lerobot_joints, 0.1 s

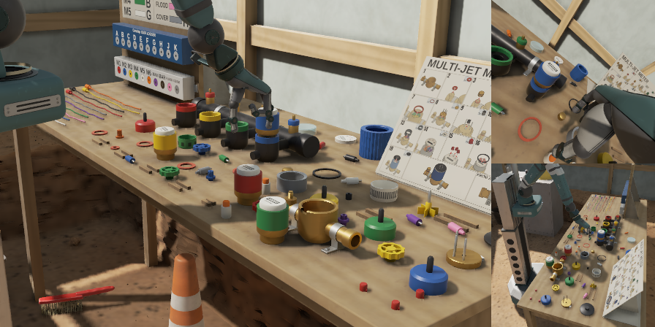R joints 26 35 120 -13 1, 534 -216 127, 1 1 -100, 89 -46 0, 46, tips 15 5 124, 15 89 125, 6 43 74. Torso joints 724. Base. Camera -555 -1088 504, 73 60 -32, 63 -77 1
{"j1.pos": 26.3, "j2.pos": 35.4, "j3.pos": 120.3, "j4.pos": -12.6, "j5.pos": 1.1, "grip.pos": 48, "thumb_x.pos": 15.0, "thumb_y.pos": 4.9, "thumb_z.pos": 124.2, "index_x.pos": 14.8, "index_y.pos": 88.6, "index_z.pos": 125.5, "middle_x.pos": 6.1, "middle_y.pos": 43.4, "middle_z.pos": 74.3, "t1.pos": 724.2, "forward.pos": 0.0, "left.pos": 0.0, "turn_left.pos": 0.0}

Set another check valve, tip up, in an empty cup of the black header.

{"j1.pos": 29.4, "j2.pos": 37.1, "j3.pos": 123.9, "j4.pos": -17.9, "j5.pos": 1.0, "grip.pos": 48, "thumb_x.pos": 15.0, "thumb_y.pos": 5.2, "thumb_z.pos": 124.2, "index_x.pos": 14.4, "index_y.pos": 88.2, "index_z.pos": 125.5, "middle_x.pos": 6.1, "middle_y.pos": 43.5, "middle_z.pos": 74.4, "t1.pos": 724.2, "forward.pos": 0.0, "left.pos": 0.0, "turn_left.pos": 0.0}
